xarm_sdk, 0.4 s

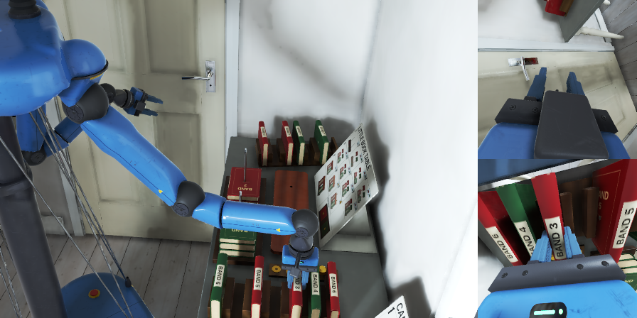R 451 -665 120, 0 0 -100, -76 65 0, 28. L 483 230 268, 86 0 -50, -50 1 -86, 43. Base. Camera -256 -1354 1209, 48 67 -57, 82 -58 2
right.set_servo_cartesian([451.0, -664.7, 120.1, 179.8, 0.0, -130.3])
right.set_gripper_position(251)
left.set_servo_cartesian([482.9, 230.4, 267.6, -120.2, 0.5, -90.0])
left.set_gripper_position(385)
base.move(0.0, 0.0, 0.0)

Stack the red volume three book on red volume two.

right.set_servo_cartesian([445.2, -658.1, 196.2, 186.3, 0.1, -130.3])
right.set_gripper_position(2)
left.set_servo_cartesian([482.3, 231.3, 267.7, -120.1, 0.5, -90.0])
base.move(0.0, 0.1, 0.0)
